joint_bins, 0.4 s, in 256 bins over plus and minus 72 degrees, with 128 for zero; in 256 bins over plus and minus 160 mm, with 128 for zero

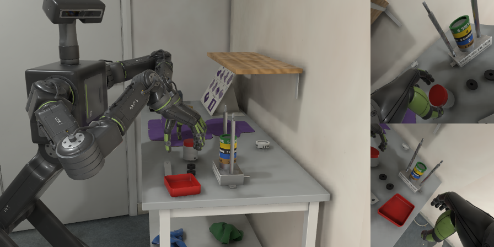R joints 68 52 -51 129 64 -89 41, 426 -158 175, 2 -4 -100, 90 44 1, 70, tips 15 6 125, 21 90 126, 4 92 125, -12 91 122, -27 92 108. L joints 102 56 -111 138 49 -83 100, 403 202 94, 2 2 -100, -98 -22 -2, 67, tips 15 -6 124, 23 -88 126, 6 -88 125, -10 -41 66, -21 -40 59. Torso joints 377. Base. Camera 598 -1274 558, -14 95 -27, 99 15 0

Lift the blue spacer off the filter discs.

139 92 113 116 109 107 151 185 128 129 128 128 129 127 128 127 128 128 128 128 128 128 128 133 143 127 129 134 157 85 180 128 128 128 128 128 128 128 128 128 128 129 128 128 128 128 127 128 128 128
